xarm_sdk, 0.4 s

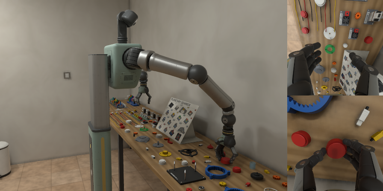R 521 -475 29, -1 0 -100, -26 97 0, 51, tips 0 -32 144, 23 28 146, 0 37 147, -23 30 146. L 350 408 218, 0 -1 -100, 100 -2 0, 77, tips 0 48 145, 23 -46 147, 0 -46 147, -23 -46 147. Base. Camera -373 -1519 602, 35 92 -15, 94 -35 -1
right.set_servo_cartesian([521.3, -474.6, 28.8, 179.9, -0.4, -165.0])
right.set_gripper_position(345)
right.move_thumb(0.0, -31.8, 143.7)
right.move_index(23.0, 28.0, 145.5)
right.move_middle(0.0, 37.2, 146.6)
right.move_ring(-23.0, 29.7, 145.7)
left.set_servo_cartesian([350.5, 408.1, 218.4, -179.7, 0.3, 89.1])
left.set_gripper_position(517)
left.move_thumb(0.0, 48.3, 145.2)
left.move_index(23.0, -46.1, 146.9)
left.move_middle(0.0, -46.1, 146.9)
left.move_ring(-23.0, -46.1, 146.9)
base.move(0.0, 0.0, 0.0)

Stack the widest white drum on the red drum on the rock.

right.set_servo_cartesian([507.0, -449.8, 93.4, 179.8, -0.4, -165.0])
right.set_gripper_position(248)
right.move_thumb(0.0, -17.4, 141.0)
right.move_index(23.0, 23.8, 144.6)
right.move_middle(0.0, 22.8, 144.6)
right.move_ring(-23.0, 22.3, 144.9)
left.set_servo_cartesian([337.4, 434.5, 201.8, -179.6, 0.0, 102.9])
left.move_thumb(0.0, 48.4, 145.2)
left.move_index(23.0, -46.5, 146.9)
left.move_middle(0.0, -46.5, 146.9)
left.move_ring(-23.0, -46.5, 146.9)
base.move(-0.1, -0.1, 0.0)
